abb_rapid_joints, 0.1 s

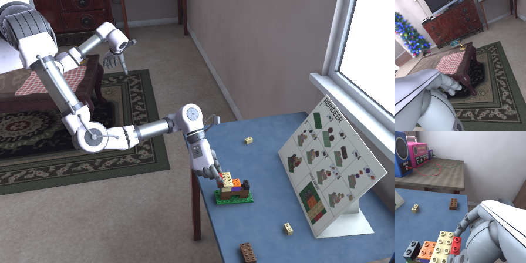R joints 3 33 81 -10 -89 139, 400 -641 853, 37 -28 -89, -66 -75 -4, 19, tips 16 22 124, 22 67 126, 5 45 63, -12 43 56, -28 41 51. L joints 18 -1 96 140 104 -98, 520 273 865, 12 1 -99, 4 -100 0, 96, tips 15 12 123, 26 -105 124, 5 -106 125, -16 -106 122, -40 -102 103. Torso joints 493. Base. Camera -174 -1282 1664, 49 64 -59, 79 -62 -2
T_ROB_R: MoveAbsJ [2.7,33.3,81.4,-9.7,-89.3,138.5], vmax, fine, tool0;
T_ROB_R: g_MoveTo 19.1;
T_ROB_R: Set_thumb [16.2,21.7,124.1];
T_ROB_R: Set_index [22.2,66.7,125.6];
T_ROB_R: Set_middle [5.0,44.9,63.0];
T_ROB_R: Set_ring [-11.8,43.2,55.7];
T_ROB_R: Set_little [-27.8,40.5,50.8];
T_ROB_L: MoveAbsJ [17.9,-1.2,95.6,140.1,104.3,-98.3], vmax, fine, tool0;
T_ROB_L: g_MoveTo 96.0;
T_ROB_L: Set_thumb [15.0,12.0,123.1];
T_ROB_L: Set_index [25.9,-105.4,124.4];
T_ROB_L: Set_middle [5.0,-106.2,125.3];
T_ROB_L: Set_ring [-16.1,-106.4,121.7];
T_ROB_L: Set_little [-39.7,-102.1,103.2];
Set_torso [492.9];
Set_base [0.0,0.0,0.0];

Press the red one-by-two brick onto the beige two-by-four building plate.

T_ROB_R: MoveAbsJ [2.0,34.9,85.0,-8.1,-91.5,137.6], vmax, fine, tool0;
T_ROB_R: g_MoveTo 29.3;
T_ROB_R: Set_thumb [16.1,12.7,124.1];
T_ROB_R: Set_index [23.2,77.7,125.6];
T_ROB_R: Set_middle [5.0,43.9,68.0];
T_ROB_R: Set_ring [-11.8,41.2,59.7];
T_ROB_R: Set_little [-27.8,38.5,54.8];
